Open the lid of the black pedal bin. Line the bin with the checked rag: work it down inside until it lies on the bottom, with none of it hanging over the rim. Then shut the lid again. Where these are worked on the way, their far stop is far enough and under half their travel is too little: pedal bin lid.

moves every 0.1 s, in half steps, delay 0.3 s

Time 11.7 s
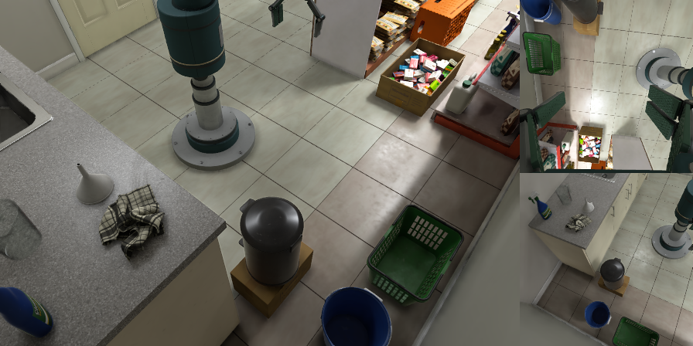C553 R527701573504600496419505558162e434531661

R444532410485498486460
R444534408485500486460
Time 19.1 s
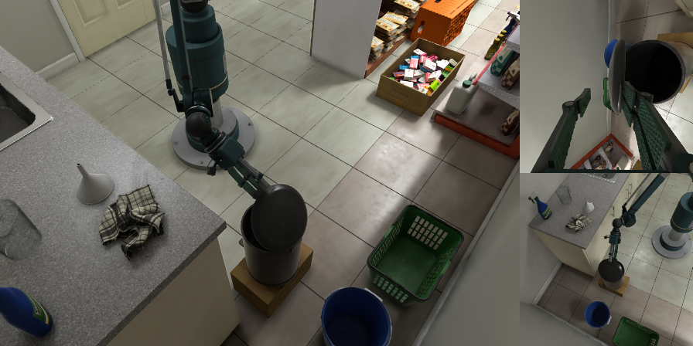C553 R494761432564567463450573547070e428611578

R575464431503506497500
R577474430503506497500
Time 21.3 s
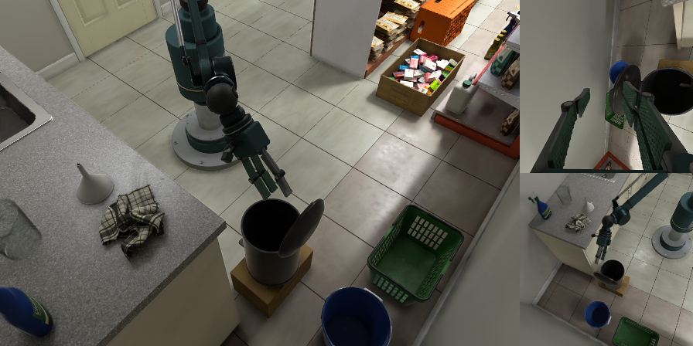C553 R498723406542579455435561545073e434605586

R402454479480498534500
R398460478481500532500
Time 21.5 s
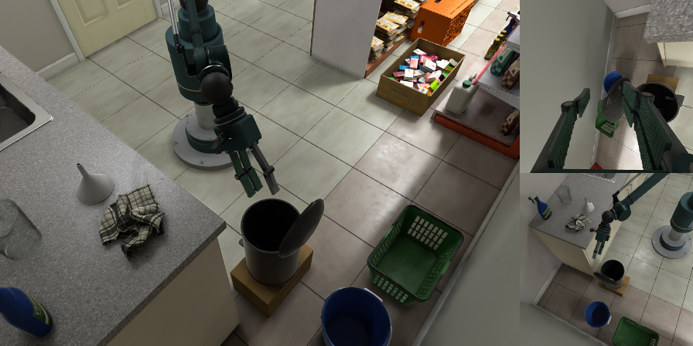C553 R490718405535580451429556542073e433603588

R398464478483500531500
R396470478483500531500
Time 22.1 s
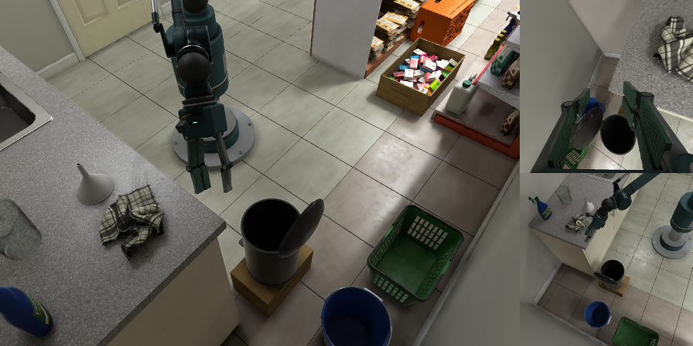C553 R454704398508576436411534530073e426596596

R394482479486500529500
R392482479486502529500
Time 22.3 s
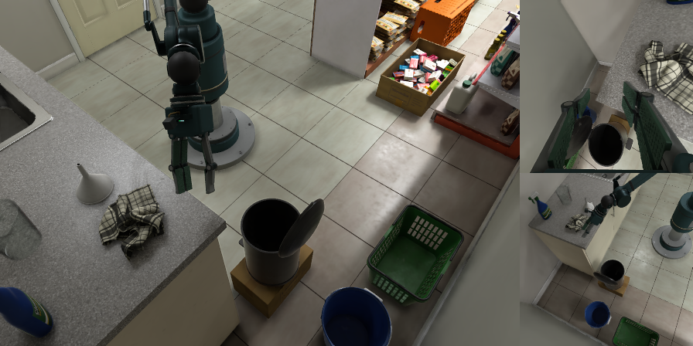C553 R445702396502574433408528528073e425595597

R392482477484500529500
R402486479484500527500
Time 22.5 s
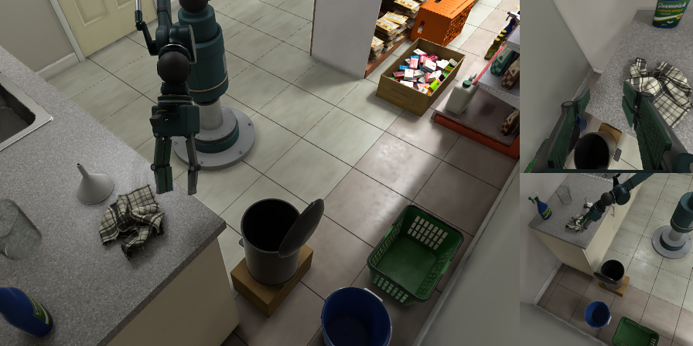C553 R431700393494569428405518525073e421594598

R417490484487502523500
R447494490491502516500
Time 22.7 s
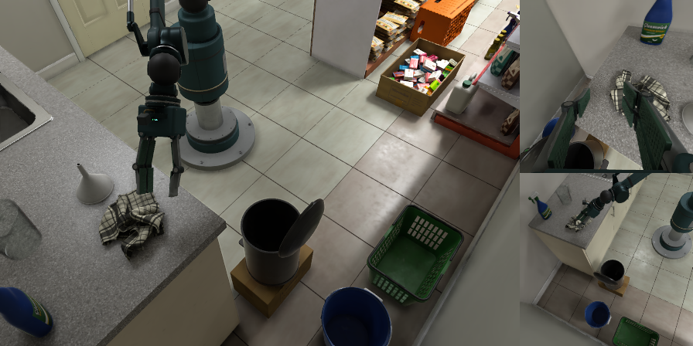C553 R419697391488564424403510524073e419594598

R475498493
hold
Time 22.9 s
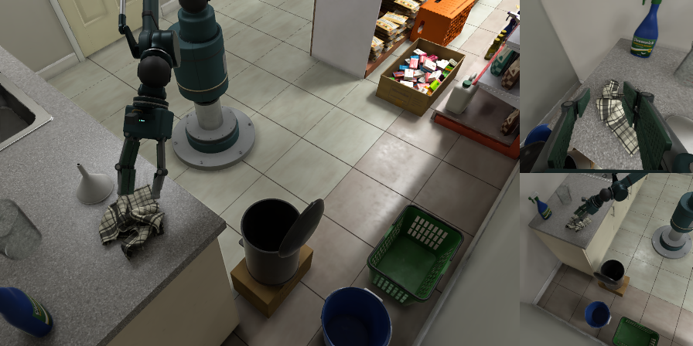C553 R412696389484560422403505523073e418594598

hold
hold
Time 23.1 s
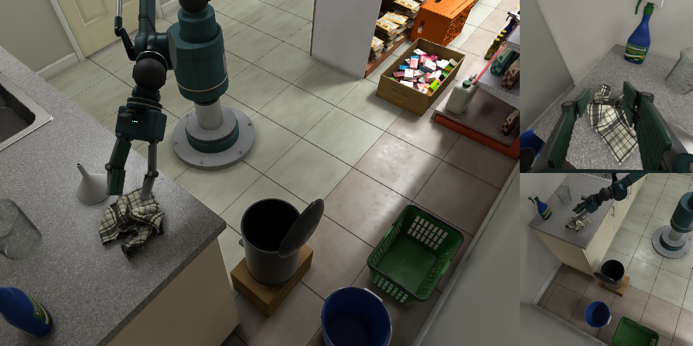C553 R407696388481558420403501523073e416594598

hold
R505524497500500500517
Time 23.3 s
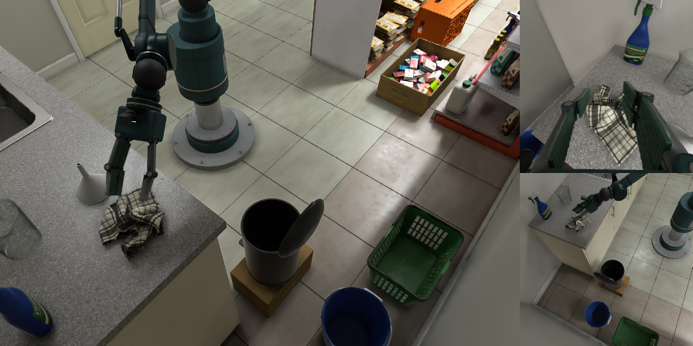C553 R407696388481557420403500524073e416595597

R510548492
R516566488
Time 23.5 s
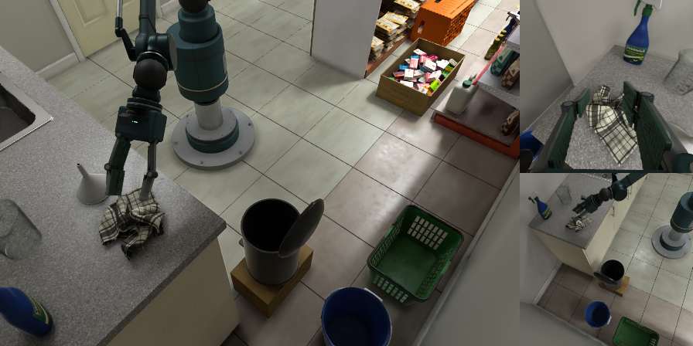C553 R407696388480557420403500524073e416595597

R518572488
R512574485
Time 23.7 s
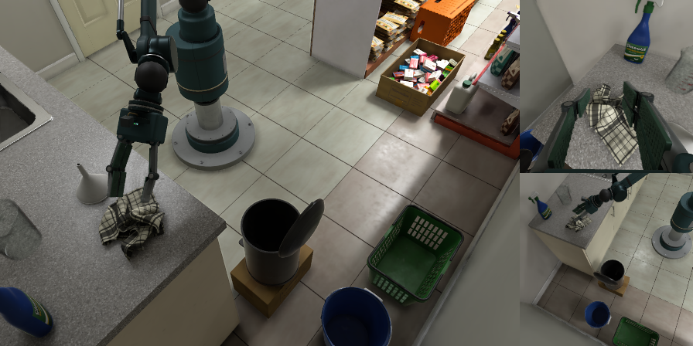C553 R408701387481557420403500524073e417596595

R506564485502500501460
R502554486502500501460
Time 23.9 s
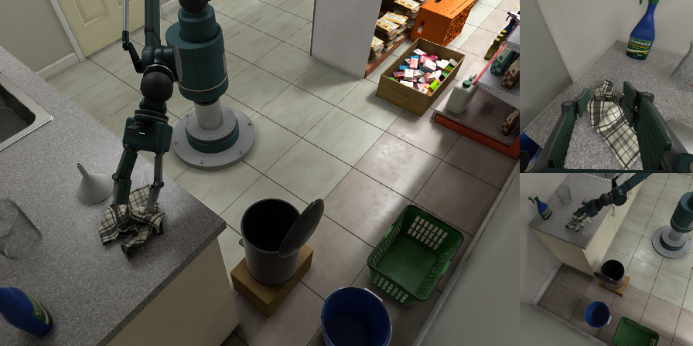C553 R410707386481557420403500524079e417598593

R499544487502500499460
R498526491502500499460
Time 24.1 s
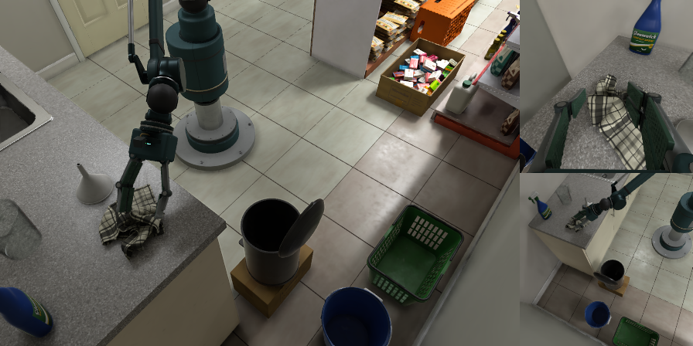C553 R411715385480556420403500524090e418601588

R499508498
R499500502502500501490
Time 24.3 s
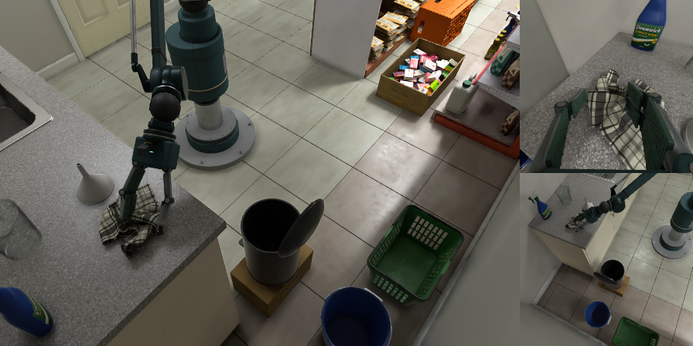C553 R411722383480557420403500524090e419605583

R500500500500500500490
R500500500500500500490
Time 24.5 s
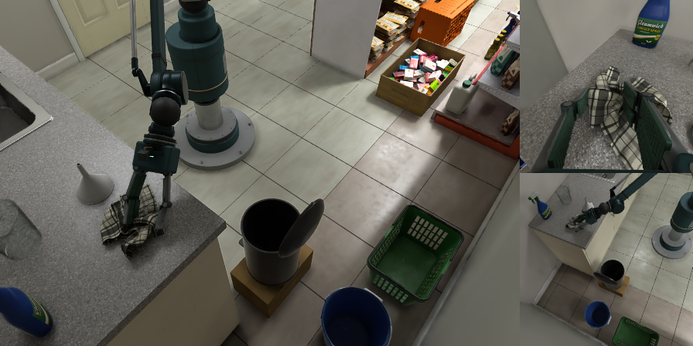C553 R411723382480557420403500524053e419606583

R498500499500500500490
R500500500500500500490
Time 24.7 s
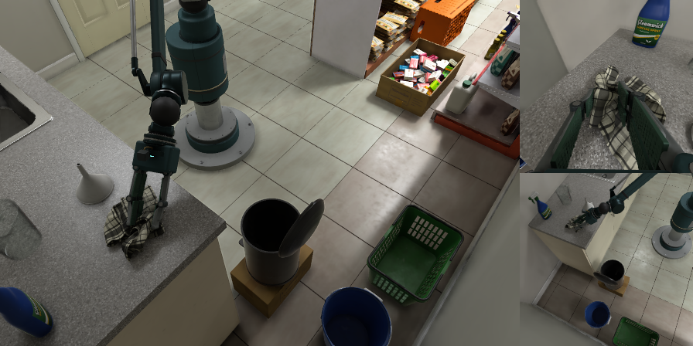C553 R411723382480557420403500524050e419606583

R500500500500500500490
R500500500500500500490
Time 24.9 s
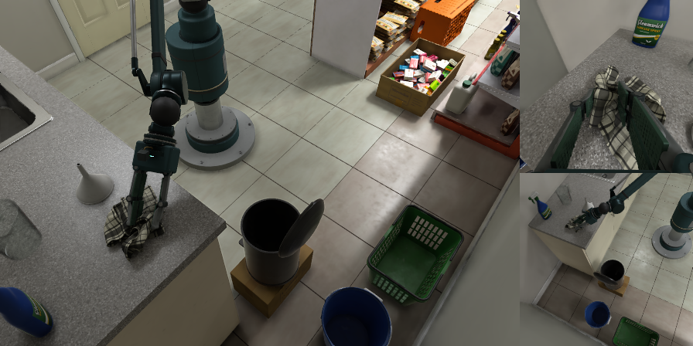C553 R411723382480557420403500524042e418606583

R500500500501500498490
R500500500500500500490
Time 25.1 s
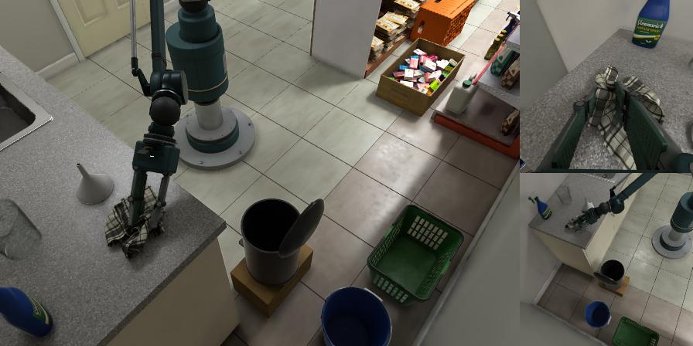C553 R411723382480557420403500524040e418606583

R500500500500500500490
R501502498500500500490
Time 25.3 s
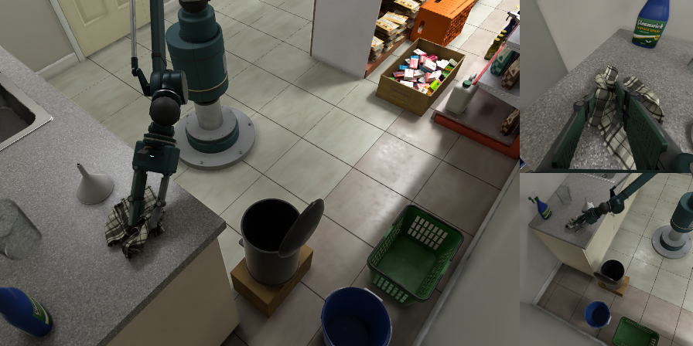C553 R411723382480557420403500524035e418606583

R500500500500500500490
R500498500500500500490
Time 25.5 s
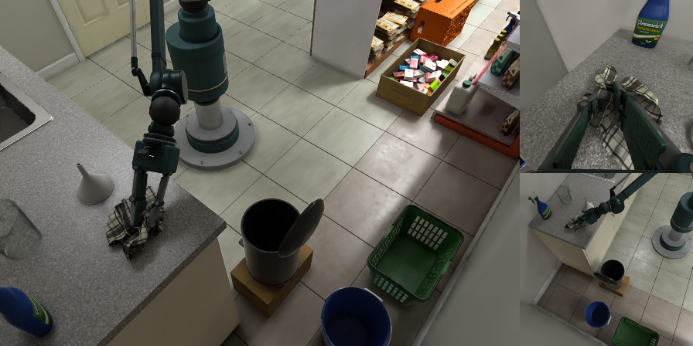C553 R411723382480557420403500524025e418606583

R500496500500500500492
R501494498500500500495
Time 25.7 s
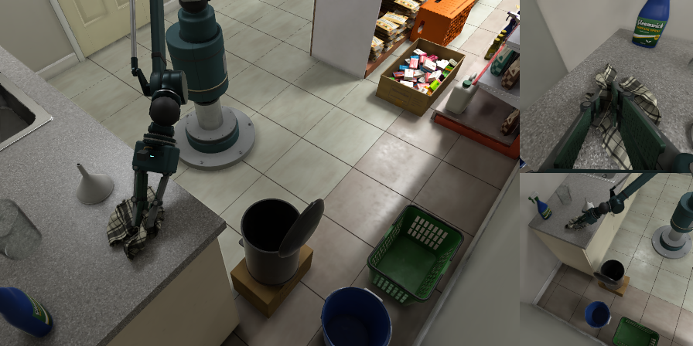C553 R411723382480557420403500524017e418606583

R500492500
R500488500
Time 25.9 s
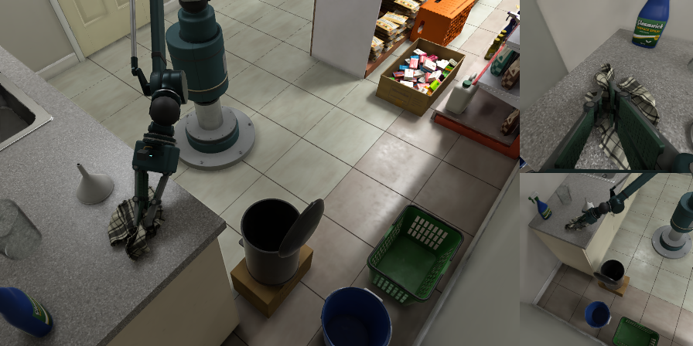C553 R411722382480557420403500524007e418606583

R500478500
R507444504502502499500
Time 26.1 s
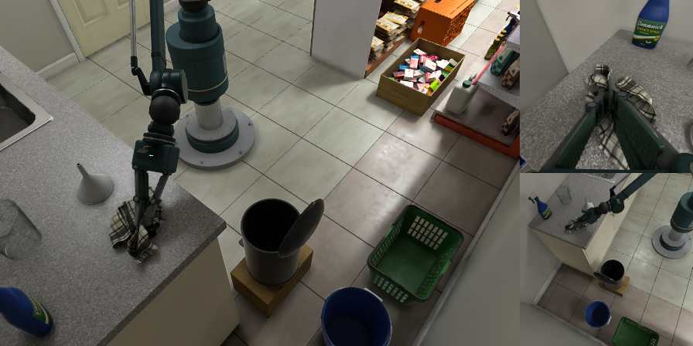C553 R411721382480557420403500524006e418605583

R514408508505502497490
R520392512505504497500
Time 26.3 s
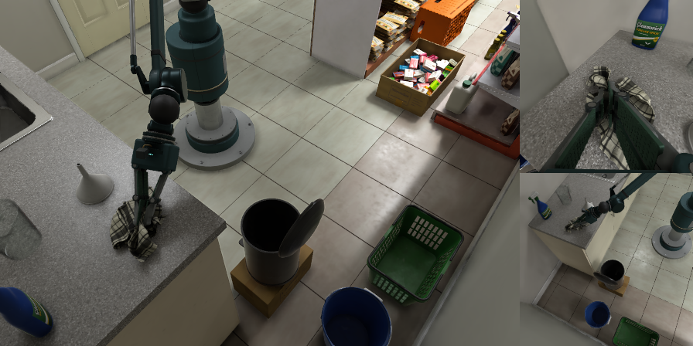C553 R411719382480557420403500524006e418605584

R522396510503504497500
R531398517502504499500
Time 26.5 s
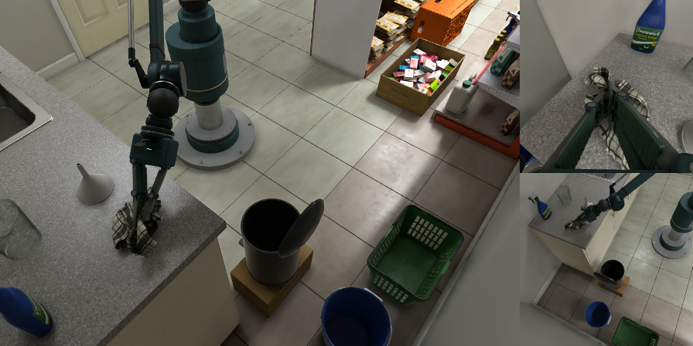C553 R412709383480560422403500525005e419601588

R536402518505504497500
R546406523505506495500
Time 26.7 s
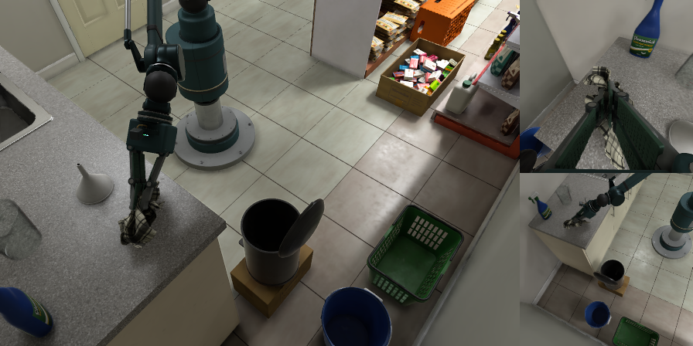C553 R414697385480562424404501526005e419598593

R551412526507508496500
R565424534510508494500
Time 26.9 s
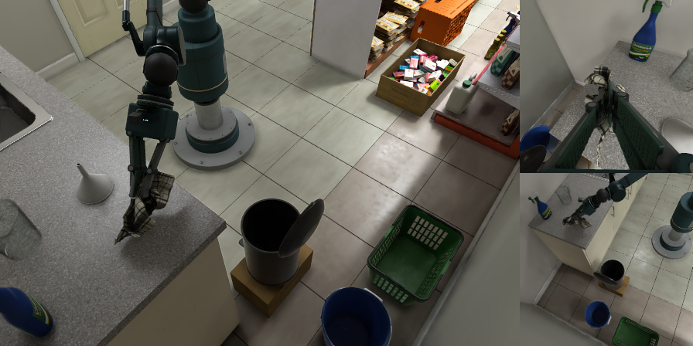C553 R419686387480565427404501528005e421595597

R576438540512510493500
R585456544512510493500
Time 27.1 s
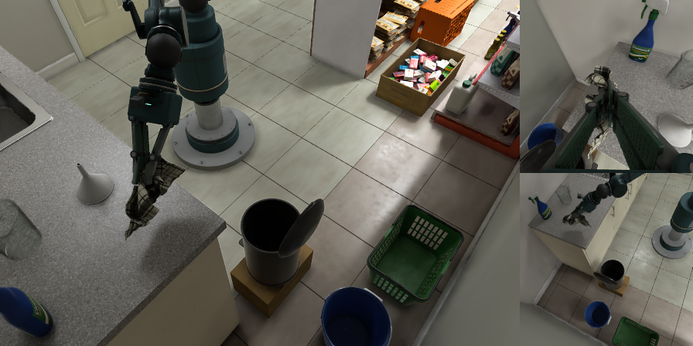C553 R422679389479567429405502530005e421594599

R591476546515510492500
R594494549517510490500
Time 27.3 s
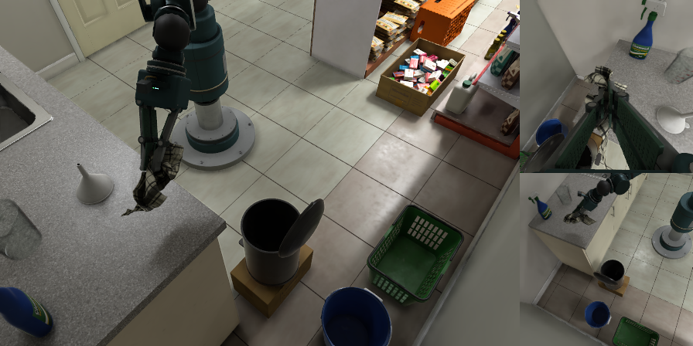C553 R432669394479572434406503534005e425592603

R598510552519510491500
R594526549519510491500
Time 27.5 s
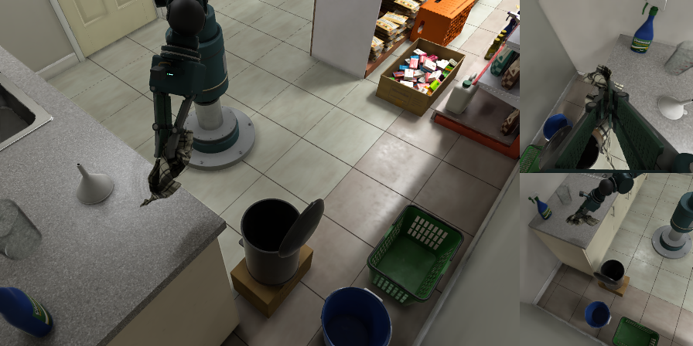C553 R442666399478576438407504538005e428591604

R593538548517510490500
R587552547519510491500
